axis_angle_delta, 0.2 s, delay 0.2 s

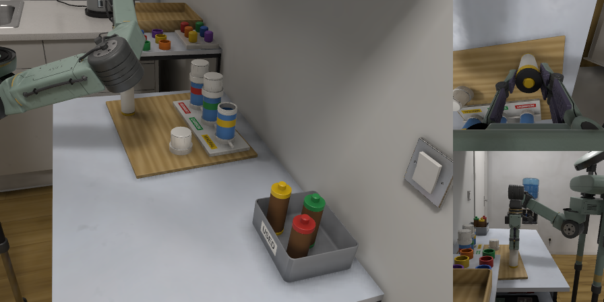R 568 174 129, 0 0 -100, 5 100 0, 42. Base. Camera 432 -1060 652, 32 79 -53, 94 -33 8

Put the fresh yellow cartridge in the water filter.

position: 0.0 0.0 0.7; gripper: 3.2
base: 0.0 0.0 0.0
